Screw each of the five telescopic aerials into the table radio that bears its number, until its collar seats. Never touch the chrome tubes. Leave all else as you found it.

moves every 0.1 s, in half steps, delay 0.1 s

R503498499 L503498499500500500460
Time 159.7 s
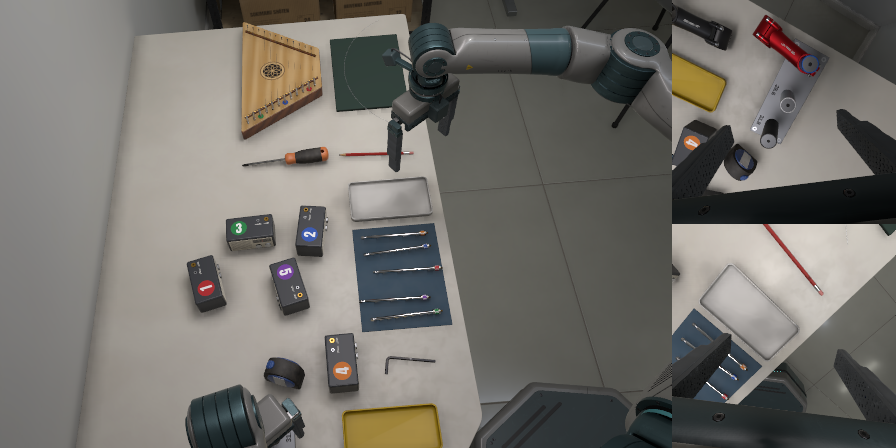C559 R532747439500600500577500564128e617690436 L461738286500600500423500436128e495690210

R515494510 L513502521502512501460
R535490526 L527510554502528501460
R554484541 L543518591503548502460
R565482551 L556524622505564503460
R567482554 L564528641508574503474e462438585
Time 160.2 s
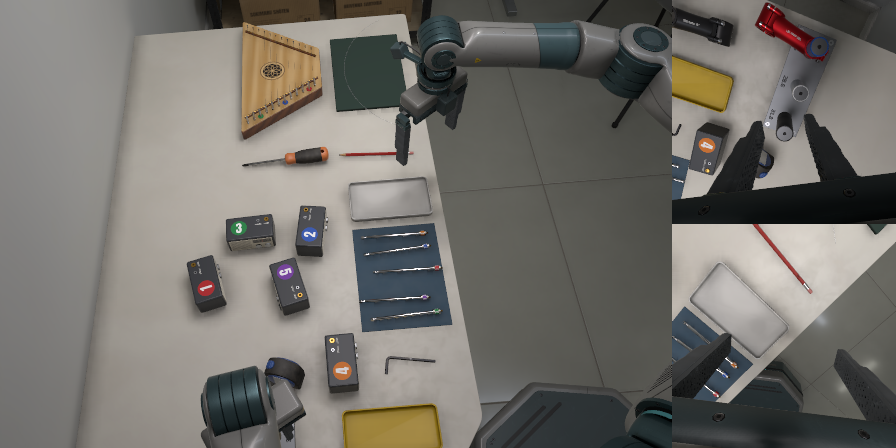C559 R538746444500600500577500564128e623689440 L466740298499600501411500454039e491684217

R565482553 L567532648508580503500e461432601
R567482552 L569534649509580501500e461438616
R567482552 L570534650510582499500e464446623
R568480553 L576534649511582498500e467458629
R568480553 L583532646511582498500e472468633
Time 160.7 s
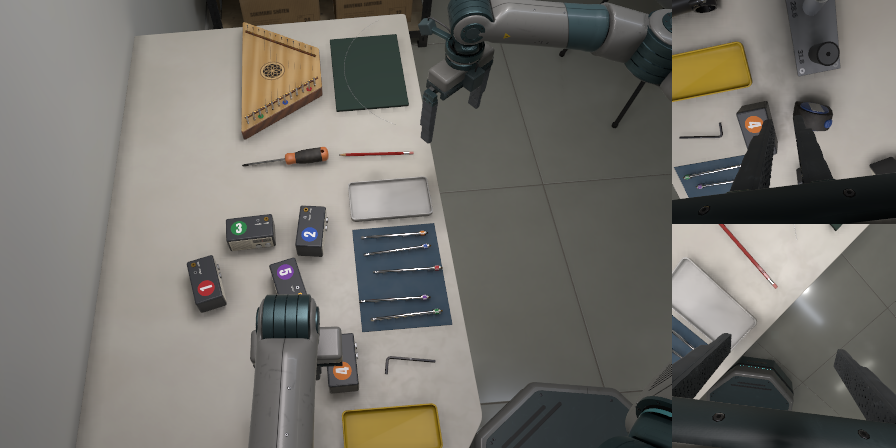C559 R551742455500600500577500564128e635687446 L479748328501600506400500509024e484672239

R568480553 L591532640511582498500e477478636
R567482552 L599534633509584497500e482486639
R567482552 L610534627511584495500e487494638
R567482552 L618534619509582494500e492504639
R567482552 L624534614509582494500e499506641
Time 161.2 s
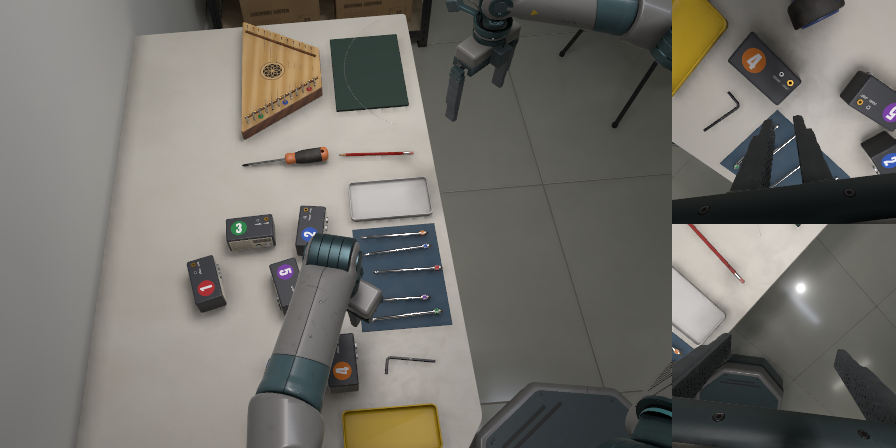C559 R564739466500600500577500564128e647686450 L499755355508599509422501563024e480668267

R568480553 L629532610509582494500e506514646
R568482553 L631532607507582493500e513522650
R567482552 L631534607506582492500e520528653
R567482552 L624536599506576492500e529534651
R565480551 L616542589505570489500e532544639
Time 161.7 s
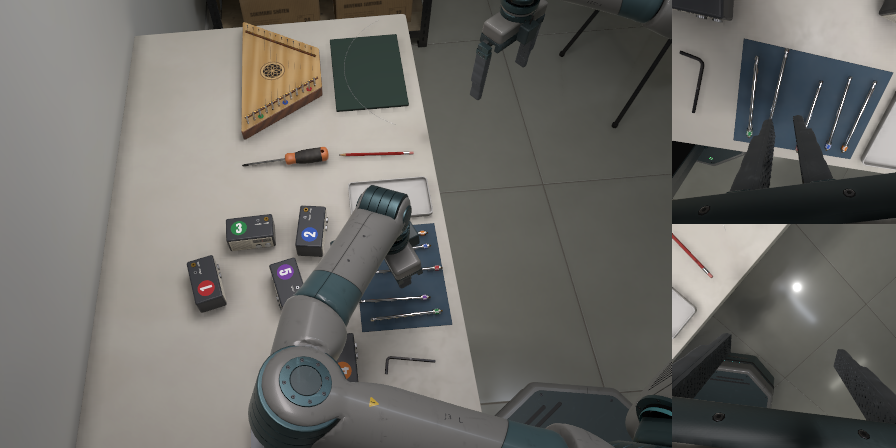C559 R578736477500600500577500564128e658685452 L524762377517598505469501595024e483672298

R567480552 L594552568504554486500e525556606
R565480551 L570564542504534483500e514568569
R553484540 L544558520504516486500e504562537
L522538507e500538514
hold
